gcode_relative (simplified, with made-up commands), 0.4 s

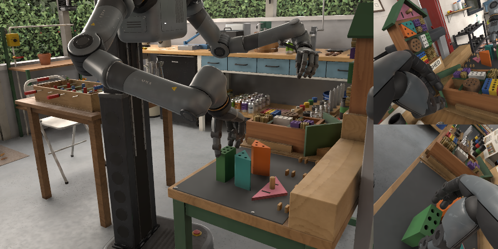R 436 -352 94, 0 1 -100, 26 96 1, 65, tips 16 6 124, 27 87 125, 6 87 125, -13 40 67. L 570 204 211, -7 -53 -85, -52 74 -42, 10, tips 17 -34 123, 25 -60 124, 6 -60 125, -14 -60 121. Base. Camera 702 -1224 441, -38 88 -29, 92 39 -3

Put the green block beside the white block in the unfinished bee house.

T1 G91 G1 X-0.9 Y0.2 Z-8.8
T2 G91 G1 X0.0 Y0.0 Z0.0 A0.0 B0.0 C0.0 S9.5
